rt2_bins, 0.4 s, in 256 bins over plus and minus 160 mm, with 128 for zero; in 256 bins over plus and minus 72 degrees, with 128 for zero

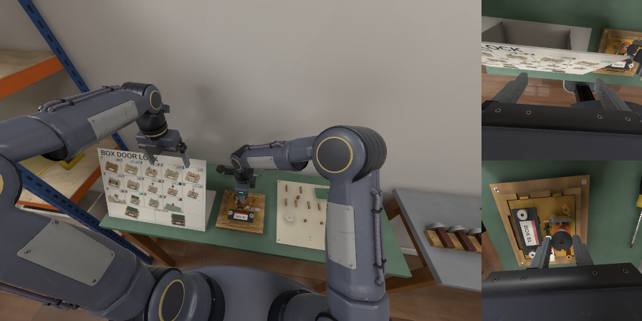R 439 58 948, 0 0 -100, 100 0 0, 35. L 404 300 1152, 0 0 -100, 0 -100 0, 110. Base. Camera 51 13 1590, 66 10 -74, 14 -99 0

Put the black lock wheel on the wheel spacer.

0 127 128 127 128 128 128 195 128 128 128 128 128 128 0 128 128 128
